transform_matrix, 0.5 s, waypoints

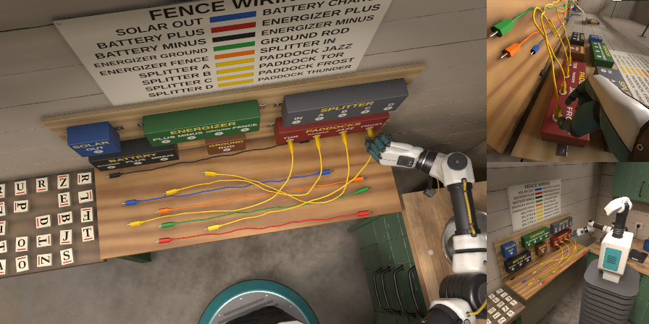R 501 -527 117, 87 2 -49, 7 98 16, 15, tips 15 26 124, 15 68 125, 7 44 69, -10 41 62, -21 39 56. Base. Camera 265 -35 1293, 25 -10 -96, -36 -93 0
matrix: -0.483 0.066 0.873 0.501 0.176 0.984 0.022 -0.527 -0.858 0.164 -0.487 0.117; gripper: 0.015; thumb: 0.015 0.026 0.124; index: 0.015 0.068 0.125; middle: 0.007 0.044 0.069; ring: -0.010 0.041 0.062; little: -0.021 0.039 0.056
base: 0.000 0.000 0.000

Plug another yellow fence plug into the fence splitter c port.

matrix: -0.708 0.022 0.706 0.474 0.078 0.996 0.046 -0.505 -0.702 0.088 -0.707 0.209; gripper: 0.014; index: 0.015 0.067 0.125; middle: 0.006 0.044 0.072; ring: -0.010 0.041 0.065; little: -0.021 0.039 0.060
